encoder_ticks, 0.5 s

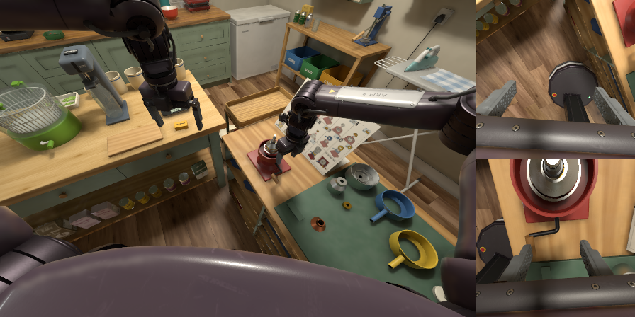R joints 103 26 -118 85 -68 13 115, 537 -141 162, 1 0 -100, 57 -82 0, 67. L joints 145 39 -131 107 -77 38 147, 461 222 374, 0 0 -100, 0 -100 0, 110. Torso joints 781. Base. Camera 129 9 692, 58 7 -81, 12 -99 0
3216,2340,708,3019,1269,2191,3351,67,3699,2488,554,3266,1176,2478,3726,110,781,0,0,2048

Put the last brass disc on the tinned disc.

3237,2564,673,3317,1279,2072,3401,75,3699,2487,554,3264,1175,2479,3724,110,780,0,0,2048
